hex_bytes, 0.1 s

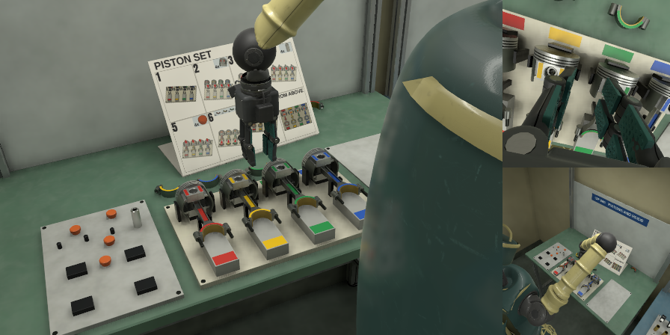R -11 554 964, 0 100 0, 92 0 38, 36. Base. Camera 675, -3 52 85, 100 5 0

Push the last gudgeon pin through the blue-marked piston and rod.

8066E680E800800800ACC800800800
